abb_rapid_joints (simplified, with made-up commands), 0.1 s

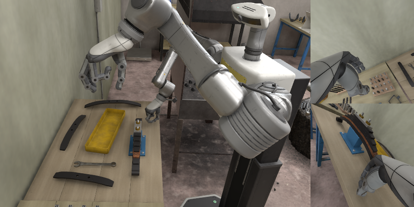R joints 12 92 -61 121 -165 18 -117, 344 -414 23, 0 0 -100, 93 37 0, 3, tips 18 38 122, 19 66 123, 7 49 68, -11 46 60. L joints 96 70 -51 111 85 -97 62, 620 232 624, 0 0 -100, -100 0 0, 49, tips 13 -18 134, 25 -83 135, 6 -83 135, -11 -44 71. Torso joints 815. Base. Camera 624 850 939, -19 -83 -52, -98 19 5
T_ROB_R: MoveAbsJ [12.2,92.4,-61.2,121.2,-165.2,18.3,-116.7], v10, fine, tool0;
T_ROB_R: g_MoveTo 3.2;
T_ROB_R: Set_thumb [17.6,37.7,121.8];
T_ROB_R: Set_index [18.5,65.6,122.8];
T_ROB_R: Set_middle [6.8,48.7,67.7];
T_ROB_R: Set_ring [-11.1,46.2,60.2];
T_ROB_L: MoveAbsJ [96.0,69.8,-51.2,111.0,84.8,-97.1,62.1], v10, fine, tool0;
T_ROB_L: g_MoveTo 49.3;
T_ROB_L: Set_thumb [13.2,-18.0,134.1];
T_ROB_L: Set_index [25.4,-83.4,135.4];
T_ROB_L: Set_middle [6.4,-83.4,135.3];
T_ROB_L: Set_ring [-10.7,-43.6,71.3];
Set_torso [815.1];
Set_base [0.0,0.0,0.0];

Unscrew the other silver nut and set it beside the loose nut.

T_ROB_R: MoveAbsJ [10.2,90.6,-59.6,119.6,-165.6,18.3,-117.3], v80, fine, tool0;
T_ROB_R: g_MoveTo 0.0;
T_ROB_R: Set_thumb [18.6,48.7,118.7];
T_ROB_R: Set_index [20.2,56.1,118.6];
T_ROB_R: Set_middle [6.8,47.9,68.3];
T_ROB_R: Set_ring [-11.0,45.4,60.9];
T_ROB_L: g_MoveTo 49.2;
T_ROB_L: Set_thumb [12.8,-18.2,134.1];
T_ROB_L: Set_index [25.6,-83.3,135.5];
T_ROB_L: Set_middle [6.4,-83.6,135.4];
T_ROB_L: Set_ring [-10.5,-43.6,71.9];
Set_base [0.0,-0.1,0.0];
